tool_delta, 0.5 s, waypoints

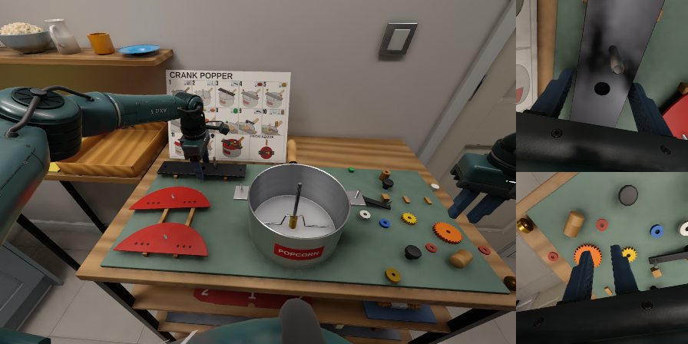R 407 336 266, 0 100 -1, -93 0 36, 22. L -177 438 533, 1 100 1, -7 1 -100, 66. Base. Head 9 41. Camera 1312, 0 65 76, 100 0 0

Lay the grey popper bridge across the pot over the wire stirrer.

R500500500500500499500 L500500486499500500483 B500500500
